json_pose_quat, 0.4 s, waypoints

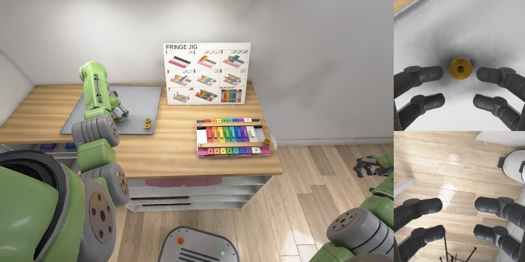R 422 -485 118, 0 0 -100, 91 42 0, 34, tips 18 -25 130, 18 24 130, -18 24 130, -18 -25 131. L 555 537 21, 0 0 -100, 28 96 0, 35, tips 18 25 130, 18 -25 131, -18 -25 131, -18 25 130. Base. Camera 105 18 661, 58 14 -81, 24 -97 0
{"right": {"position": [0.422, -0.485, 0.118], "rotation": [0.001, -0.536, -0.844, 0.002], "gripper": 0.034, "thumb": [0.018, -0.025, 0.130], "index": [0.018, 0.024, 0.130], "middle": [-0.018, 0.024, 0.130], "ring": [-0.018, -0.025, 0.131]}, "left": {"position": [0.555, 0.537, 0.021], "rotation": [0.000, -0.139, -0.990, 0.002], "gripper": 0.035, "thumb": [0.018, 0.025, 0.130], "index": [0.018, -0.025, 0.131], "middle": [-0.018, -0.025, 0.131], "ring": [-0.018, 0.025, 0.130]}, "base": [0.000, 0.000, 0.000]}

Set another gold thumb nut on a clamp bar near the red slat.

{"right": {"rotation": [0.002, -0.532, -0.847, 0.001], "index": [0.018, 0.025, 0.131], "middle": [-0.018, 0.025, 0.131]}, "left": {"position": [0.556, 0.537, 0.003], "rotation": [0.000, -0.138, -0.990, 0.002], "thumb": [0.018, 0.027, 0.130], "middle": [-0.018, -0.024, 0.130], "ring": [-0.018, 0.025, 0.131]}}
